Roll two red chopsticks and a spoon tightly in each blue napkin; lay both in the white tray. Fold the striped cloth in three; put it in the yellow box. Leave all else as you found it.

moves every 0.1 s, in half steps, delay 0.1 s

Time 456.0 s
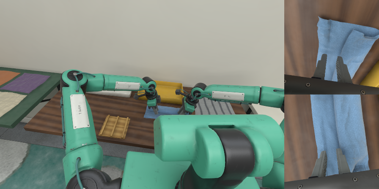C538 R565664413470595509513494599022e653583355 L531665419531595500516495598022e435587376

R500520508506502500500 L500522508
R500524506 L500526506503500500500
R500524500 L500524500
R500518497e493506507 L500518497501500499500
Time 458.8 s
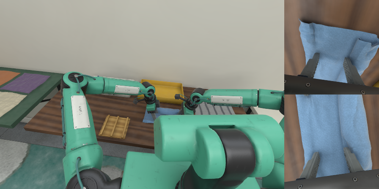C538 R565671410470595508514497599054e653585356 L530672415531595497517497599054e434590377

hold
hold
R501504496499498499505 L500504494500500500504
R500504494499498499509 L499504493500500500508
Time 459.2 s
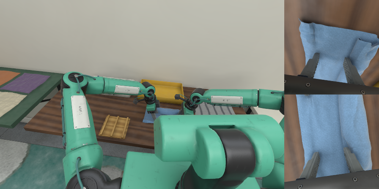C538 R565671409470595507514497599054e653585356 L530672415531595497517497599054e434590377

R500504494500500500500 L499504493
R499504493 L499504493
hold
hold
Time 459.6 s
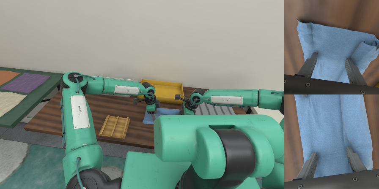C538 R565671409469595507514497599062e653586356 L530672414531595497517498599062e434590377

hold
R501490493500500497500 L496490493500498503500
R501476487499502496490 L492478489500498506490
R501470479497502494490 L487470484500498506490
R504474473497502494476 L482474479500498506472
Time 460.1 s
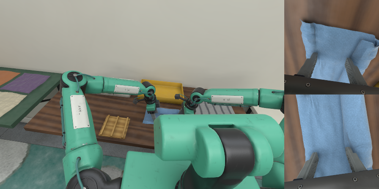C538 R565669408471596506515498599052e653584355 L529670414529596497516498599056e434588376

R506482469500502494500 L479482476500498506500
R506490466500502494500 L477490475500500506500
R506496466497504494500 L476494473500498506500
R504502465497504494500e497486494 L477500472500498506500
